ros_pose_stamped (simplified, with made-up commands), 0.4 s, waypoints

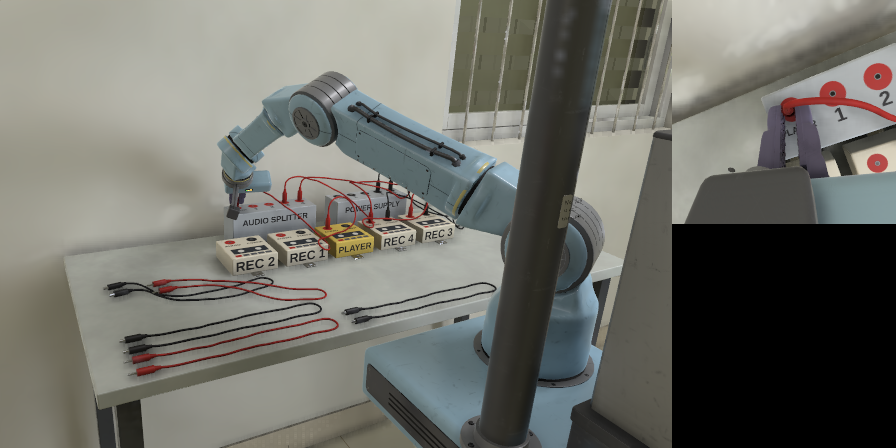R 828 171 111, 63 -15 -77, -21 -98 1, 10. Base. Camera -408 621 519, 81 -48 -33, -50 -87 5
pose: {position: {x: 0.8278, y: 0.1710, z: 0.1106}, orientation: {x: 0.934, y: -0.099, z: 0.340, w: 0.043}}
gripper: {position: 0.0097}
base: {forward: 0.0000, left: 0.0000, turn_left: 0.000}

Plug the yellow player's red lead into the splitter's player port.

pose: {position: {x: 0.8277, y: 0.1709, z: 0.1087}, orientation: {x: 0.936, y: -0.098, z: 0.336, w: 0.044}}
gripper: {position: 0.0199}
base: {forward: 0.0000, left: -0.0002, turn_left: 0.000}
